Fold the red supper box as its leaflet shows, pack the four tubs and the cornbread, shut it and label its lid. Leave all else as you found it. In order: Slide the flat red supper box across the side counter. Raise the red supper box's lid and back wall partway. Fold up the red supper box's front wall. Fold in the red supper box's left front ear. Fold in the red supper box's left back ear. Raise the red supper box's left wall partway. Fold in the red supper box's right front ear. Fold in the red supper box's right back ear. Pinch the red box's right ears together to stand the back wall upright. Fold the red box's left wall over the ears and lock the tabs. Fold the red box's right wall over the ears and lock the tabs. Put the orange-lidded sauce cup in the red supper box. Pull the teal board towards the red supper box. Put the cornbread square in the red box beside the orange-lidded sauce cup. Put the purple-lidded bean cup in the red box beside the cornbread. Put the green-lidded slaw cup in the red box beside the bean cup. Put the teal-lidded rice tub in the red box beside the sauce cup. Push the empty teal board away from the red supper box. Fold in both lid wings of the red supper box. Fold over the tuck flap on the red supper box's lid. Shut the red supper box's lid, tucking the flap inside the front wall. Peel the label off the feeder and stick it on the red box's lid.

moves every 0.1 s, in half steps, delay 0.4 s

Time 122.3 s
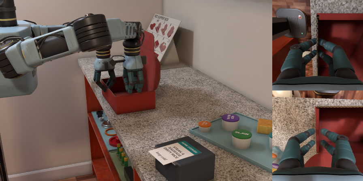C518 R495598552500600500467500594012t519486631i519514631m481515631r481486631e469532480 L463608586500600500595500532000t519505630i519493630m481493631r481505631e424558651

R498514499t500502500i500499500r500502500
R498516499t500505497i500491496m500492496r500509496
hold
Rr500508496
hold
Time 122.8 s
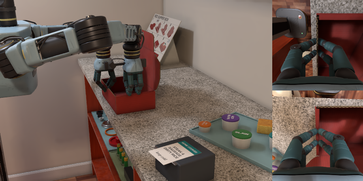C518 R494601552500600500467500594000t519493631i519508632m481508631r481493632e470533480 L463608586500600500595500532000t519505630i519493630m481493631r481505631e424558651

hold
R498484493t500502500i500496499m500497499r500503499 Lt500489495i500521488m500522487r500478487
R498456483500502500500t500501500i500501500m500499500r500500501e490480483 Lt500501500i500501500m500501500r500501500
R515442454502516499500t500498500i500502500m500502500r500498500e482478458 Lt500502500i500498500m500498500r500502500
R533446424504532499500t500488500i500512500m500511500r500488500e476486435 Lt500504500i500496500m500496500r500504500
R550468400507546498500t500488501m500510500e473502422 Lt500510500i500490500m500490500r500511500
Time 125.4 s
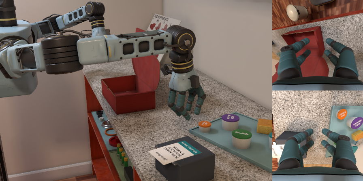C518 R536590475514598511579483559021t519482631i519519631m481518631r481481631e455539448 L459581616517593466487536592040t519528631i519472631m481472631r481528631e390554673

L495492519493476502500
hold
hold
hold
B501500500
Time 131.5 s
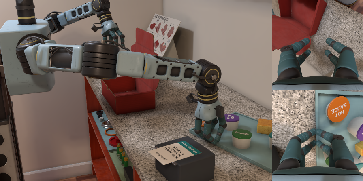C518 R557617485514598510579483559000t519490631i519503629m481502629r481490631e477547459 L473576634531588465442547566040t519528631i519472631m481472631r481528631e389551681

R491506502t500506497i500492496m500492496r500511495
Rt500507497i500490496m500490496r500512495
Rt500507497i500489495m500489495r500513494
R498498499500500500500t500508496i500488494m500488494r500514493
Rt500509496i500487493m500486493r500515493
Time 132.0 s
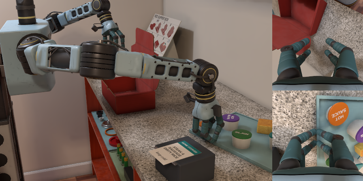C518 R555617486514598510579482559000t519491630i519503629m481503629r481491630e475547458 L473576634531588465442547566040t519528631i519472631m481472631r481528631e389551681

Rt500509495i500486492m500486492r500515492
Ri500486491m500486491r500516491
Rt500509495i500485491m500485491r500517490
R496500499t500505497i500491495m500491495r500510494
R492502498t500498500i500501500m500501500r500500499
R490506497i500502500m500502500r500500499
Ri500501500r500500499
R494506498499500502500t500504498i500493496m500493496r500508496
Rt500512494i500481489m500481489r500519490
Rt500516492i500475484m500476484r500523486
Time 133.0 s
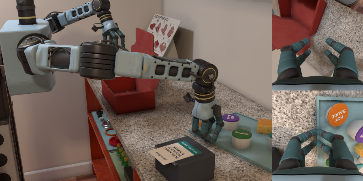C518 R555617486515598511579482559000t519491629i519504629m481504629r481491630e475547457 L473576634531588465442547566040t519528631i519472631m481472631r481528631e389551681

Rt500510495i500481489m500481489r500517490
Rt500503499i500490495m500491495r500507496
Rt500496502i500500501m500501501r500497501
Rt500496502i500501501m500502501r500496501
Rt500497501
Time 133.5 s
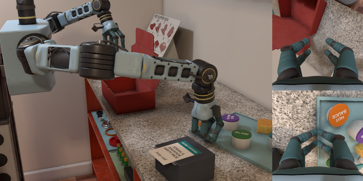C518 R555617486514598510579482559000t519494628i519504628m481504628r481494628e475547457 L473576634531588465442547566040t519528631i519472631m481472631r481528631e389551681

Rt500504498i500492496m500493496r500506497
Rt500512494i500481489m500482489r500519490
R496504499t500517491i500474483m500475483r500525484
Rt500511494i500480488m500481488r500518489
Rt500504498i500489495m500490495r500508496
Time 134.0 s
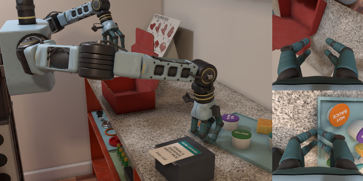C518 R554617486514598511579482559000t519490630i519506629m481506629r481490629e475547457 L473576634531588465442547566040t519528631i519472631m481472631r481528631e389551681

Rt500497501i500499500m500500501r500498501
Rt500496502i500501501m500502501r500496502
Rm500502501
Ri500499500m500500499r500499500
Rt500508496i500487493m500488493r500513493
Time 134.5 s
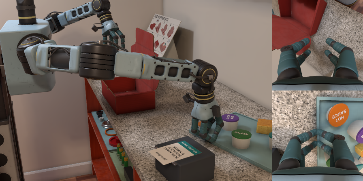C518 R554617486514598511579482559000t519493628i519504628m481504628r481494627e475547457 L473576634531588465442547566040t519528631i519472631m481472631r481528631e389551681

Rt500516492i500476486m500477486r500524486
Rt500516491i500475484m500476485r500523486
Rt500508496i500485492m500486492r500513493
Rt500501500i500494498m500495498r500503499
Rt500496502i500502501m500503502r500496502
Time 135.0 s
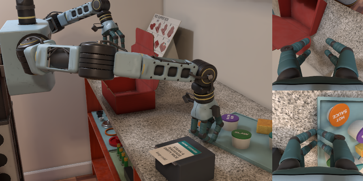C518 R554617486514598511579482559000t519491629i519505628m481505628r481492628e475547457 L473576634531588465442547566040t519528631i519472631m481472631r481528631e389551681

hold
Rm500502501
Rt500504498i500493497m500493497r500507497
Rt500512494i500481490m500482490r500519490
Rt500517490i500474483m500475483r500525484
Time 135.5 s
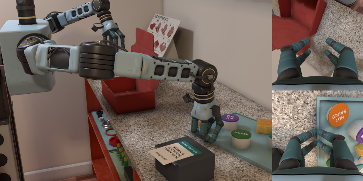C518 R554617486514598511579482559000t519491629i519505629m481505628r481492628e475547457 L473576634531588465442547566040t519528631i519472631m481472631r481528631e389551681

Rt500514492i500477485m500477485r500522486
Rt500507497i500486492m500486492r500513493
Rt500500501i500495498m500496498r500503499
Rt500495502i500502501m500503501r500496501
Ri500502501r500496501
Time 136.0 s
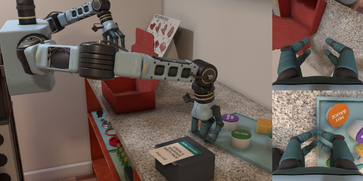C518 R554617486514598510579482559000t519493628i519504628m481504628r481493628e475547457 L473576634531588465442547566040t519528631i519472631m481472631r481528631e389551681

hold
Rt500505498i500493497m500494497r500507497
Rt500513494i500482490m500482490r500519490
Rt500518491i500474484m500475484r500526485
Rt500511495i500480489m500481489r500518490
Rt500504498i500490495m500491495r500508496
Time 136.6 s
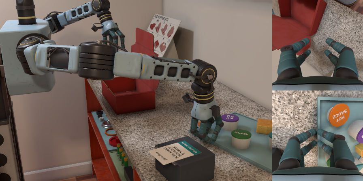C518 R554617486514598511579482559001t519489630i519506629m481506628r481489629e475547457 L473576634531588465442547566040t519528631i519472631m481472631r481528631e389551681

Rt500497501i500499500m500500501r500498501
Rt500496502i500502501m500503501r500496502
hold
Rt500499500i500499500m500501500r500499500
Rt500508496i500487494m500488494r500513494
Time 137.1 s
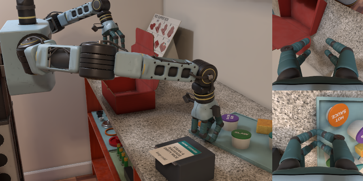C518 R554617486514598511579482559000t519493628i519504628m481504628r481493628e475547457 L473576634531588465442547566040t519528631i519472631m481472631r481528631e389551681

Rt500516492i500477486m500477486r500524486
Rt500516492i500476485m500476485r500524486
Rt500508497i500485492m500486492r500513493
Rt500501500i500495498m500495498r500504498
Rt500496502i500502501m500503501r500496501
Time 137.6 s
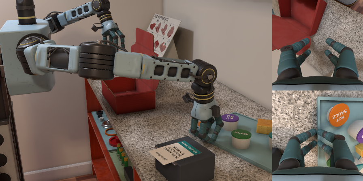C518 R554617486514598511579482559000t519491629i519505628m481505628r481492628e475547457 L473576634531588465442547566040t519528631i519472631m481472631r481528631e389551681

R494494498t500495501i500503501m500504501r500495501
R491462495t500490502i500510503m500511503r500490503
R488432499497488497500t500483502i500520503m500521503r500482503
R482420512491462494500t500481501i500524502m500524502r500479502
R480428528485436488500r500485500
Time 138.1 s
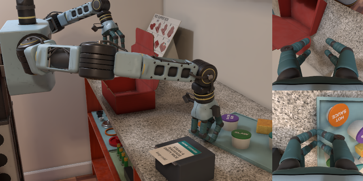C518 R554617486514598511579482559000t519491629i519505629m481505628r481492628e475547457 L473576634531588465442547566040t519528631i519472631m481472631r481528631e389551681

R483446541481416485500t500494500e496478499
R485460548479408484500i500504499m500503500r500498500
R484466550478404484500i500501499
R483470547478404484500t500501500
R483470547478404482500m500499500
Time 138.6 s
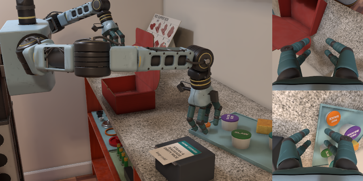C518 R551605488516598509565483574042t519470631i519528632m481528631r481471631e472544454 L473576633531588465442547566040t519528631i519472631m481472631r481528631e389551681

R487472542481414485500i500499500r500501500
R490482528488446491500
R494492513495476496500t500501500m500499500r500501500
hold
hold
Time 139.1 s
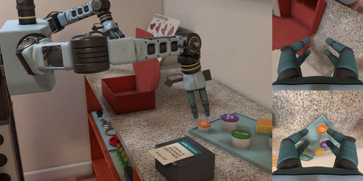C518 R549597498524597507496494600046t519469631i519531631m481531631r481469631e471541453 L473576634531588465442547566040t519528631i519472631m481472631r481528631e389551681

hold
R506534502e508504508
R514568504e515512514
R518584503e518518517
R516580502e518520517
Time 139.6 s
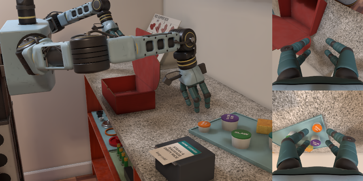C518 R548595502526596507472500596044t519470631i519530631m481531631r481469631e471541453 L473576634531588465442547566040t519528631i519472631m481472631r481528631e389551681

R514568504e516518517
R509554505e514512516
R506532502
hold
R500506500
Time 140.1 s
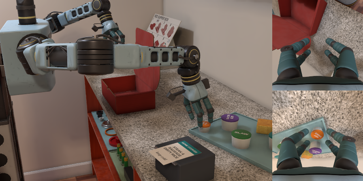C518 R551610503525596507472500596044t519470631i519530631m481531631r481469631e474543456 L473576634531588465442547566040t519528631i519472631m481472631r481528631e389551681

hold
hold
Rt500505500i500495500m500494500r500505500
hold
Ri500495500m500494500r500506500
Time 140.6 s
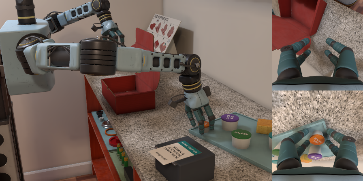C518 R552615503526596507472501596044t519470631i519530631m481531631r481469631e476545458 L473576634532588465442547566040t519528631i519472631m481472631r481528631e389551681

Rt500505500i500495500m500494500r500506500
Rt500505500m500494499r500506499
Rt500505500i500495500m500494499r500506499
Rt500505500i500495500m500494500r500506500
Rt500505500i500499500m500495500
Rt500501499i500497499m500497499r500502499
